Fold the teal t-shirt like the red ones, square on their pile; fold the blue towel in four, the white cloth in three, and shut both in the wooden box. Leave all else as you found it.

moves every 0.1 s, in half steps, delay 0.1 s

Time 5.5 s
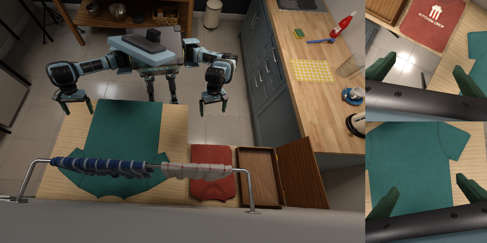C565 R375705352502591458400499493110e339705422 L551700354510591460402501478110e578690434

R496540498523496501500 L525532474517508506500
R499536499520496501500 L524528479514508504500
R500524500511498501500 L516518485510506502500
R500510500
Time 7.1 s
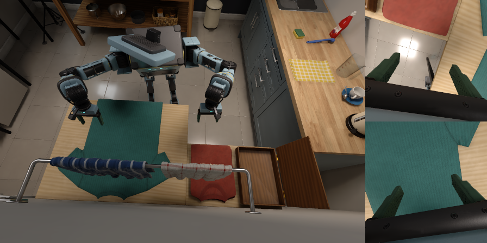C565 R386723346497596472400499504093e345707414 L545723356501598479400501499096e579700430

R547532474494518503495 L444554537508516500495e507520499
R548532475496518501500 L443554538507516502500e506514500
R549532474494520500494 L440554541506516500495e502516496
R549534474493520501500 L440552541507516499500
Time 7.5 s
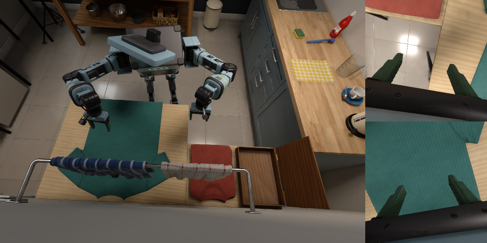C565 R396730341492595470402497518082e351709408 L534736364499599484401501510086e581705430

R552536474494520503494 L436548542508518500494
R552536474494520503500e544498471 L436546542508518500500
R551536473494520503494 L435542545507518499493
R549534474493520501500 L433540548507520499500
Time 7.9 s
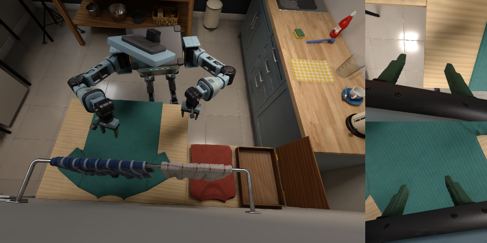C565 R407738335485593467406497533070e360710401 L520746373498599489403501523075e579709428

R551536476494520500494 L433536548504524499494
R549534474496520501500 L433534545504526499500
R548534475494518503495 L435532545504526499493e470504479
R546532477494518503500 L435530545504524499500
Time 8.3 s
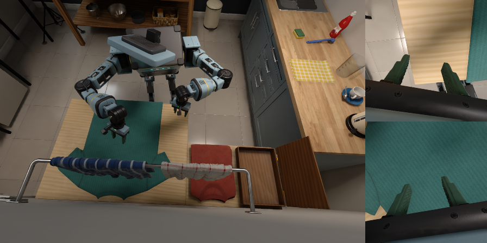C565 R416744330480592466411498546058e371711395 L508753382498600493407501537062e575712423

R543530479494518503495 L437526544504522499495
R543530479496516501500 L437524544504522499500
R541528479494516500497 L440520541504522499495
R536526481494514500500 L444518537504520499500
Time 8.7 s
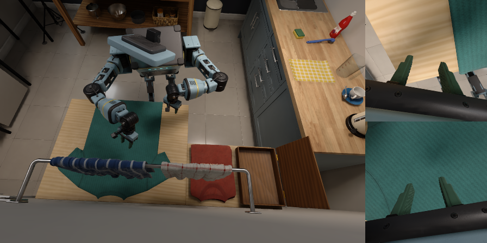C565 R426751325473590466418497557048e383714391 L494760392499600497415501553050e567713418

R535522482496512501497 L449514536503518497497
R532520485496512501500 L454512533501516499500
R527518489496512501500 L460510528503514500500
R519514491 L472506520503510500500
